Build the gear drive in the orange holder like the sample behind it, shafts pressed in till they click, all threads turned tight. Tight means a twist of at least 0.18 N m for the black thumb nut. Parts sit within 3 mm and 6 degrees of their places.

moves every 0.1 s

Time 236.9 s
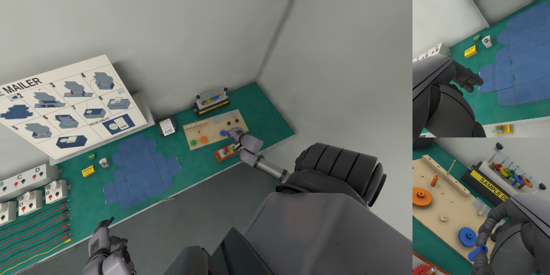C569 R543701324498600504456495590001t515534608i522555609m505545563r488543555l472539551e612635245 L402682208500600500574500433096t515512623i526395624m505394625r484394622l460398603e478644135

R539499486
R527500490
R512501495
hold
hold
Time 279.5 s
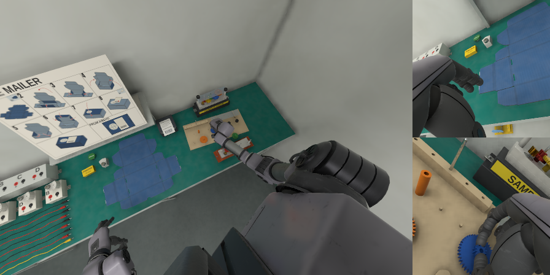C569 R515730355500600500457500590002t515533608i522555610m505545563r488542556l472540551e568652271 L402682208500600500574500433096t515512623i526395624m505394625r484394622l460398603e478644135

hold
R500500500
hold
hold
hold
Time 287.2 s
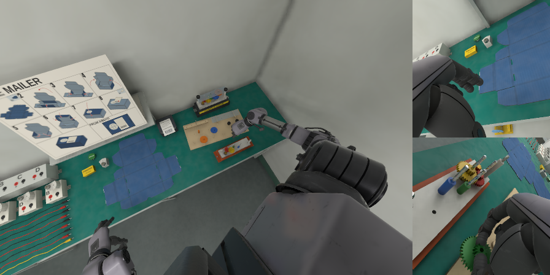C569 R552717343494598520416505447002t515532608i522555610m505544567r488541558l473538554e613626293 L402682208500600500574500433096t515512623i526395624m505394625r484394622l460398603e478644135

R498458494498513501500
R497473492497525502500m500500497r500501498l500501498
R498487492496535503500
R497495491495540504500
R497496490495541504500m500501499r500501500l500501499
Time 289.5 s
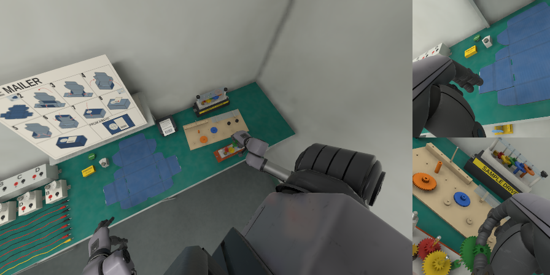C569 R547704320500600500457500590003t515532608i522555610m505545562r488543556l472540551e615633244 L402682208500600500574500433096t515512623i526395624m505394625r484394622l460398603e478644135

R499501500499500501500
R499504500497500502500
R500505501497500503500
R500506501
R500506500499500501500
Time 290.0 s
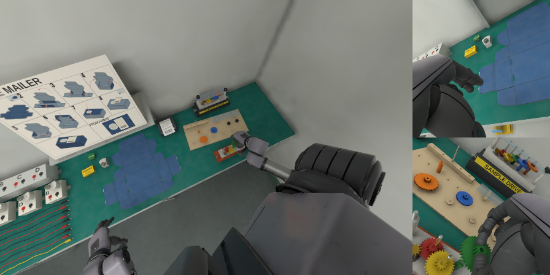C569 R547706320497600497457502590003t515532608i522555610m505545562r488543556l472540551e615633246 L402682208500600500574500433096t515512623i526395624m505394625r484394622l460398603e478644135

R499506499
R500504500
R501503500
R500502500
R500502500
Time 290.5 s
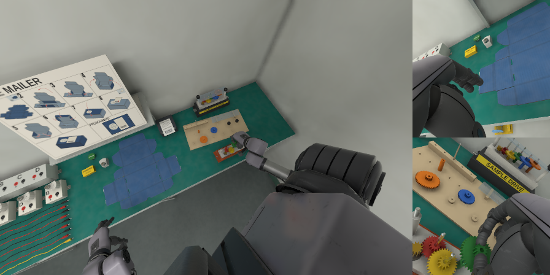C569 R547708320497600496457502590003t515532608i522555610m505545562r488543556l472540551e614633245 L402682208500600500574500433096t515512623i526395624m505394625r484394622l460398603e478644135

hold
R500501500
R500502500
hold
R500502500
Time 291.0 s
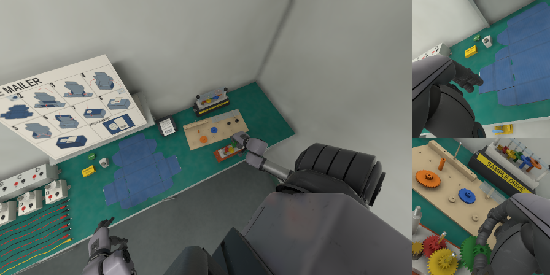C569 R547709320497600496457502590003t515532608i522555610m505545562r488543556l472540551e614634245 L402682208500600500574500433096t515512623i526395624m505394625r484394622l460398603e478644135

R500503500
R500503500
R500502500
hold
hold
R500501500
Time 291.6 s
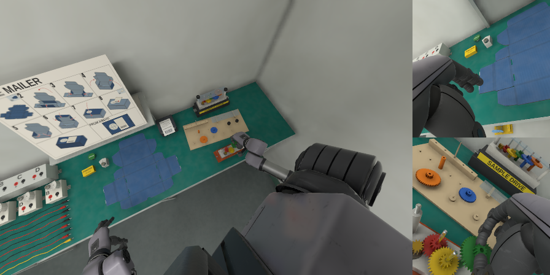C569 R547710320497600496457502590003t515532608i522555610m505545562r488543556l472540551e613634245 L402682208500600500574500433096t515512623i526395624m505394625r484394622l460398603e478644135

R500508500t502507497i499491494
R500517500t502505498i500493496
R500520500t501502500i500498499
R500517500t499500500i500501500
R500510500t499499500
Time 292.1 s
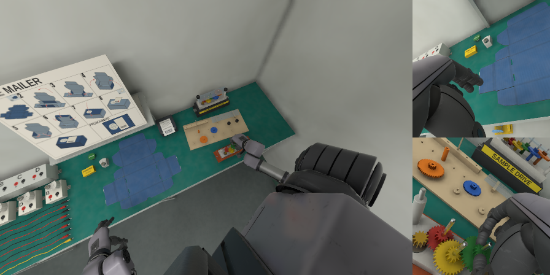C569 R547717320497600496457502590004t515532609i522556610m505545562r488543556l472540551e610637244 L402682208500600500574500433096t515512623i526395624m505394625r484394622l460398603e478644135

Ri500501500
Rt500499500i500501500
Rt500497500i500504500
Rt501493500i501510500m500499503r500499503l500499502
Rt501493501i501510500m500499506r500499505l500499504
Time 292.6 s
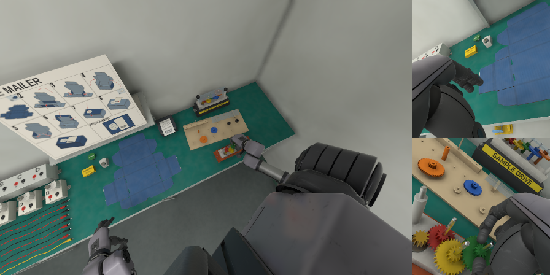C569 R547718320497600496457502590010t515528608i522561610m505545563r488543557l472540551e609637244 L402682208500600500574500433096t515512623i526395624m505394625r484394622l460398603e478644135

Rt501496500i501506500m500500507r500499505l500499505
R501495500t500501500m500500506r500499505l500499505
R500486500m500500506r500499504l500499504
R500472501r500498504l500499503
R498459502
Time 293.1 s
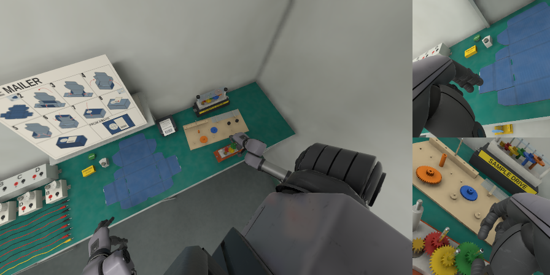C569 R547710320497600496457502590014t515526609i523567610m505544573r489540565l473538559e612635245 L402681208500600500574500433096t515512623i526395624m505394625r484394622l460398603e478644135

R489465512500501500500i500501500m500500501l500500501
R475486527501503499500t500499500
R464506538501505498500
R461513540501505498500
R463515540502504498500
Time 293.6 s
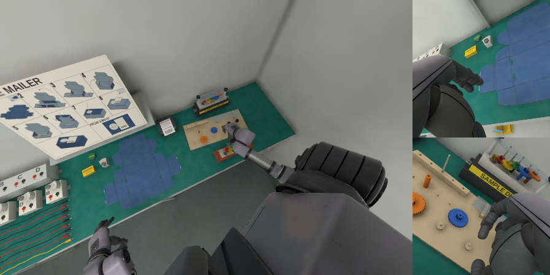C569 R533707335499600498462502593016t515525609i523568610m505544574r489540566l473538559e600644254 L402681208500600500574500433096t515512623i526395624m505394625r484394622l460398603e478644135

R464516540502505498500
R464520539502504499500
R468524534
R475525527501501500500
R483520519
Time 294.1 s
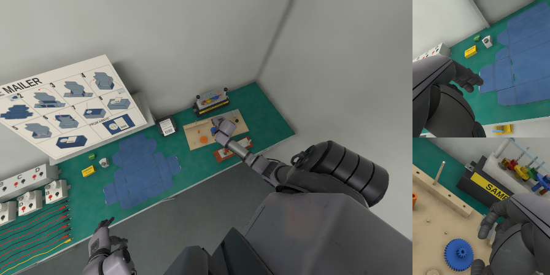C569 R517718353500600499467500594016t515525609i523568610m505544574r489540566l473538559e575652266 L402682208500600500574500433096t515512623i526395624m505394625r484394622l460398603e478644135

R491513510
R498506503
hold
hold
R500505500
R500512500
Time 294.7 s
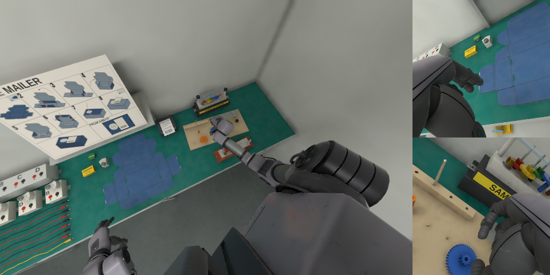C569 R515721355500600500467500594016t515525609i523568610m505544574r489540566l473538559e571652268 L402682208500600500574500433096t515512623i526395624m505394625r484394622l460398603e478644135

R500518500
R500520500t500502500i500497500
R500518500t500506500i499494500
R500514500
R500508500i499494499
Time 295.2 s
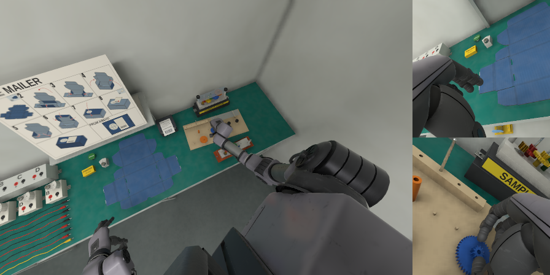C569 R515729355500600500467500594009t515529609i522563610m505544574r489540566l473538559e567652270 L402682208500600500574500433096t515512623i526395624m505394625r484394622l460398603e478644135

R500503500i499494499
Ri499494500
R500500500t500502500i499495500
R500500500500500499500t500504500i499495500
Rt500501499i500499499
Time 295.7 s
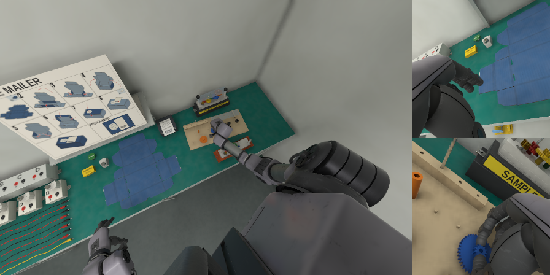C569 R515730355500600500467500594003t515531609i522555610m505544574r489540566l473538559e567652270 L402682208500600500574500433096t515512623i526395624m505394625r484394622l460398603e478644135

Rt501504497i500497497m500500498r500501499l500500499
Rt502506496i500495495m500500497r500500497l500500497
Rt501506497m500500497
Rt501507498i500493497m500500497r500500497
R500499500t501506498m500500497r500500497l500500498
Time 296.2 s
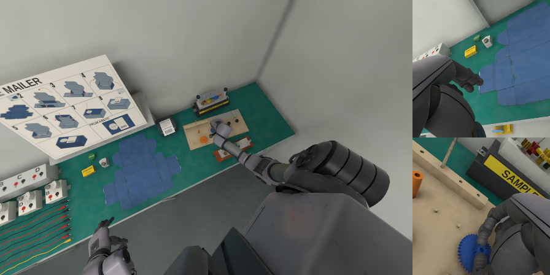C569 R515730355501600500467500594002t515532608i522555609m505544571r489540563l473538556e567652270 L402682208500600500574500433096t515512623i526395624m505394625r484394622l460398603e478644135

R500492500m500500497l500500498
R502483498m500500497r500500497l500500498
R509472492500499500500m500500497l500501498
R519466484500498500500m500500497r500501497l500501498
R529469475500497500500
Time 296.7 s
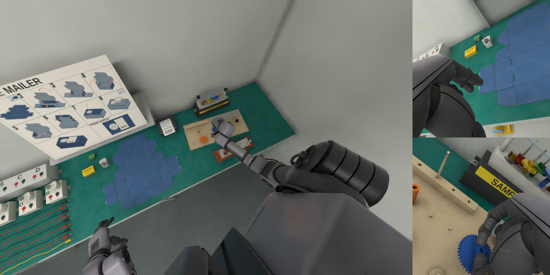C569 R519720351500600500466500594002t515532608i522555610m505544566r489540558l473539553e575652266 L402681208500600500574500433096t515512623i526395624m505394625r484394622l460398603e478644135

R535474469500497500500m500501497r500501498l500501498
R538478466500496500500
R539478466499496500500
R540479466499495499500r500502499l500501499
R539481466500495499500
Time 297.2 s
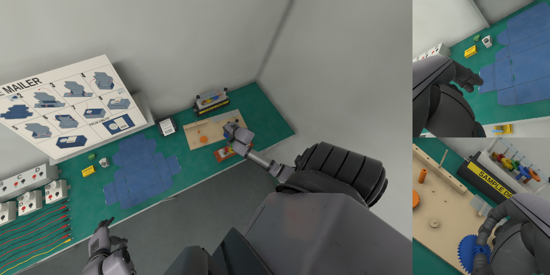C569 R538708335501600500459500591003t515532608i522555610m505545563r488542556l472540551e602642254 L402682208500600500574500433096t515512623i526395624m505394625r484394622l460398603e478644135

R539486465500497500500
R537492467
R530497474
R521500482
R509501492
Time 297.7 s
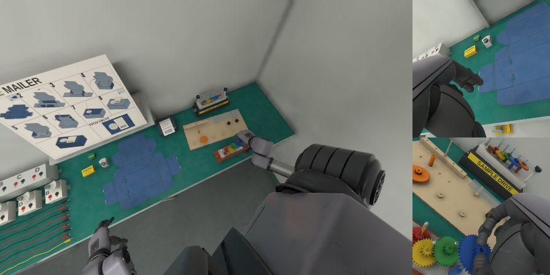C568 R551706318501600500457500590003t515532608i522555610m505545563r488543556l472540551e619629245 L399684205500600500574500433096t515512623i526395624m505394625r484394622l460398603e475646132

R503501497
hold
hold
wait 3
R501501500
R501504501499500500500
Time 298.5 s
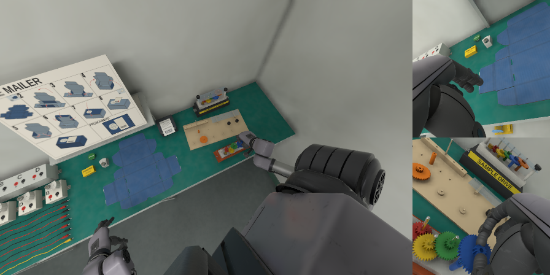C569 R555704320501600500457500590003t515532608i522555610m505545563r488543556l472540551e623626247 L402682208500600500574500433096t515512623i526395624m505394625r484394622l460398603e478644135

R501506501
R500506501
R500506500
R500505499
R500504500
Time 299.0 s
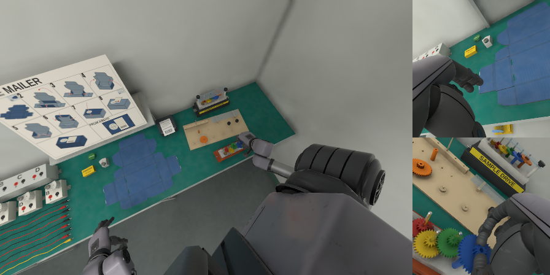C569 R555707320501600499457501590003t515532608i522555610m505545563r488543556l472540551e621628247 L402682208500600500574500433096t515512623i526395624m505394625r484394622l460398603e478644135

R500503500
hold
R500502500
hold
R500502500
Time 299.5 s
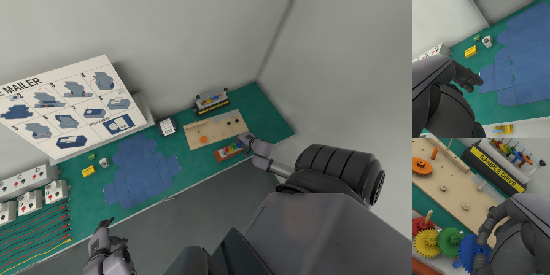C569 R555708320501600499457501590003t515532608i522555610m505545563r488543556l472540551e620628247 L402682208500600500574500433096t515512623i526395624m505394625r484394622l460398603e478644135

hold
R500502500
R500502500
R500503500
R500503500
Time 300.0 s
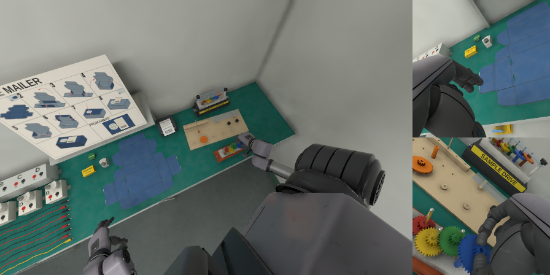C569 R555709320501600499457501590003t515532608i522555610m505545563r488543556l472540551e620629246 L402682208500600500574500433096t515512623i526395624m505394625r484394622l460398603e478644135

hold
hold
R500501500
R500507500
R500513500t501504499i500494497
R500515500t500502500i500498499
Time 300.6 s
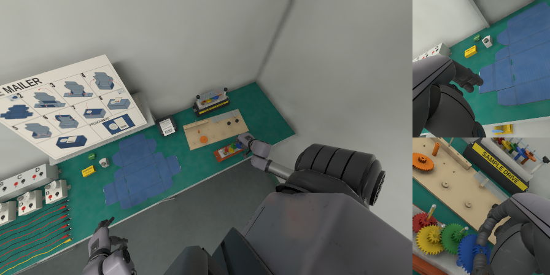C569 R555712320501600499457501590003t515532608i522555610m505545563r488543556l472540551e618630246 L402682208500600500574500433096t515512623i526395624m505394625r484394622l460398603e478644135

R500513500t500499500i500501500
R500508500
Rt500499499i500501500
Ri500501500
Rt500497500i500504500
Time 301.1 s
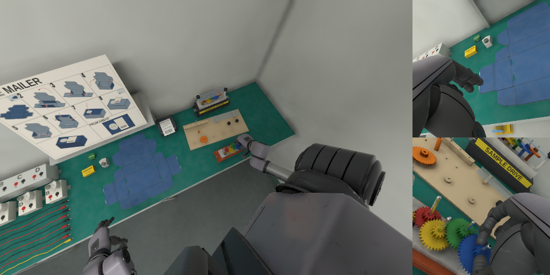C569 R555716320501600499457501590006t515530608i522556610m505545563r488543556l472540551e616632245 L402682208500600500574500433096t515512623i526395624m505394625r484394622l460398603e478644135

Rt500493500i501509500m500499503r500499503l500499502
Rt500494501i501509500m500499506r500498506l500499504
Rt500497500r500497507l500499504
R500495500t500501500m500500506r500498506l500499505
R500488500m500500506r500499504l500499504
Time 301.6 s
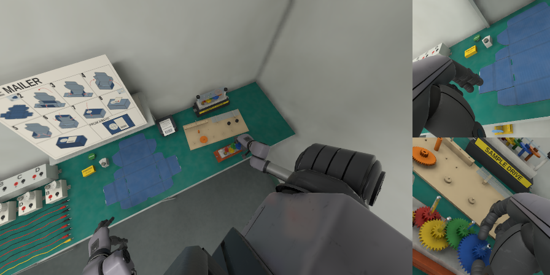C569 R555715320501600499457501590015t515525608i523566610m505544569r489540563l473539555e616632245 L402682208500600500574500433096t515512623i526395624m505394625r484394622l460398603e478644135

R499475501r500500503l500499504
R496463503
R484464511t501503500i500497500m500500501
R469479520501500501500t501502500i500498499
R455494527t501504499i500496498m500500498r500500498l500500499
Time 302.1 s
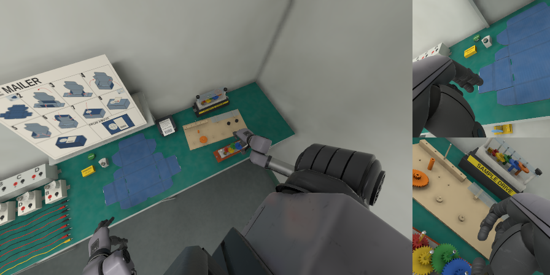C569 R551702323501600500457501590013t515527608i523565610m505544574r489540566l473538559e618631250 L402682208500600500574500433096t515512623i526395624m505394625r484394622l460398603e478644135

R451501530502500501500t500501500i500499500m500500501r500500501l500499500
R452502531i500499500m500500501r500500501
R453502530502500501500t500502500i500497500m500500499r500500499l500500499
R453501529t500499500i500500501m500500501r500501500l500500501
R453502530502500501500t500500501i500501501m500500501r500500501l500500501
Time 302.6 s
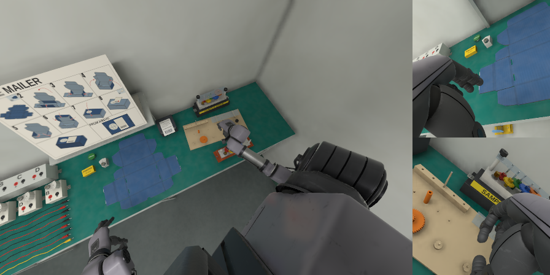C569 R524702339499600502457497590008t516529608i522561609m505544573r489540565l473537559e590648256 L402682208500600500574500433096t515512623i526395624m505394625r484394622l460398603e478644135

R454502530m500500501r500500501l500500501
R454502530502501500500
R452502530502501501500
R452502530502500501500
R455506528502500501500
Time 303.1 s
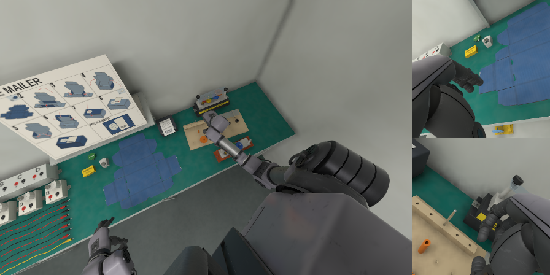C569 R500703355498600505458495590010t516529609i522563610m505544574r489540566l473537560e563653267 L402681208500600500574500433096t515512623i526395624m505394625r484394622l460398603e478644135

R458512527
R465516521
R476515515
R488512508
R496506503
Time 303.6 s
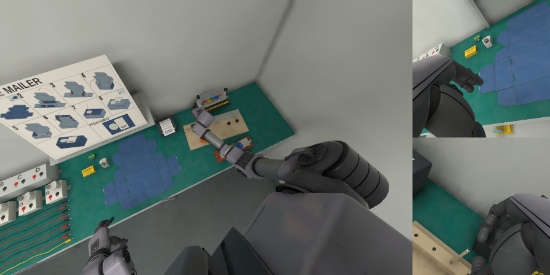C569 R485710364497600506458493590010t516529609i522563610m505544574r489540566l473537560e546650277 L402682208500600500574500433096t515512623i526395624m505394625r484394622l460398603e478644135

hold
hold
hold
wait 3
R498505500
R496510500
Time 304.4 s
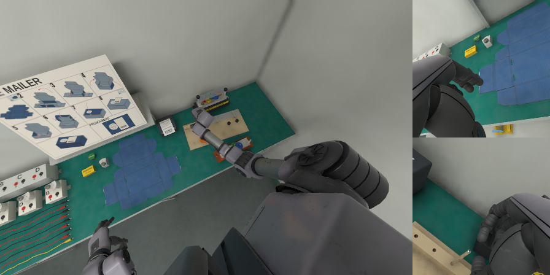C569 R484711365497600506458493590010t516529609i522563610m505544574r489540566l473537560e545650277 L402682208500600500574500433096t515512623i526395624m505394625r484394622l460398603e478644135

R495515500
R496517501t500503500i500498500
R498516501t500506500i500495500
R499513500
R500507500i500495500
